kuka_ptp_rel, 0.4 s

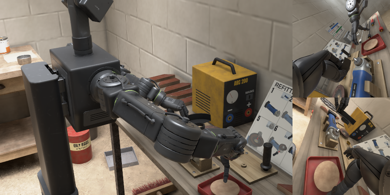R joints 94 88 -122 113 107 -33 -46, 400 -339 89, 0 0 -100, 60 80 0, 81, tips 13 -22 96, 18 101 97, 3 102 98, -11 102 95, -24 98 78. L joints 53 29 -83 131 10 -64 50, 394 -73 157, 32 -21 -92, -57 74 -37, 0, tips 15 -34 104, 18 -45 106, 4 -40 105, -11 -42 101, -23 -42 92. Torso joints 814. Base. Camera -284 -1181 856, 39 82 -41, 89 -45 -5

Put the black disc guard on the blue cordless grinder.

R: PTP_REL {A1 0.04, A2 -0.06, A3 0.02, A4 0.12, A5 -0.29, A6 0.00, A7 0.36}
R: GRIP(80.2)
L: PTP_REL {A1 -1.33, A2 -5.39, A3 -1.75, A4 -2.06, A5 -3.14, A6 -3.07, A7 1.12}
L: SET_thumb({thumb_x 0.1, thumb_y -3.4, thumb_z -3.2})
L: SET_index({index_x -0.1, index_y 1.5, index_z -1.1})
L: SET_middle({middle_x -0.4, middle_y 0.9, middle_z -1.1})
L: SET_little({little_x 1.0, little_y 0.9, little_z 0.6})
